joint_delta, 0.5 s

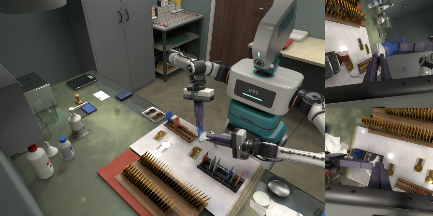R joints 118 37 -89 96 112 -86 57, 473 -96 267, 18 26 -95, 12 -96 -24, 1. L joints 76 48 -81 111 131 -27 32, 455 -47 198, 12 -96 -25, -6 -26 96, 10. Torso joints 251. Base. Camera 1140 313 942, -57 -55 -60, -68 73 -3

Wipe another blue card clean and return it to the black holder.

R498503504501505507500499 L502501495511486508516491 B500500500
